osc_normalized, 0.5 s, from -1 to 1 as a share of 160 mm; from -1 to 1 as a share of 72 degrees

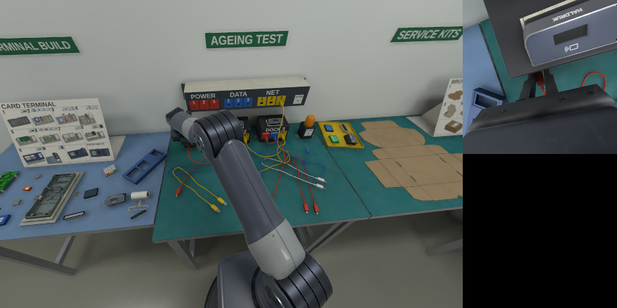R 678 292 48, 38 -1 -93, 0 -100 1, 19. Base. Head -6 47. Camera 21 146 654, 68 -7 -73, -10 -99 0

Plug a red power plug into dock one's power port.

[-0.055, 0.005, -0.004, 0.000, 0.000, 0.000, 0.65, -0.002, 0.000, 0.001, 0.000, 0.000]
